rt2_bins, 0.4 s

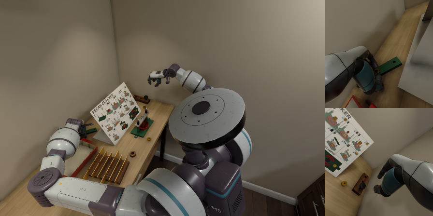R 840 -510 232, 35 -13 -93, 87 42 27, 14, tips 21 34 153, 23 82 154, 9 54 93. L 942 106 2, 1 -7 -100, -94 33 -4, 13, tips 24 -35 133, 26 -81 135, 9 -55 80. Base. Camera -61 406 1011, 51 -59 -63, -73 -68 6

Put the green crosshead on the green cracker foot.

0 128 128 128 128 128 128 225 128 128 128 128 128 128 128 128 128 125 129 137 122 131 117 255 128 128 128 128 128 128 128 128 128 128 128 128
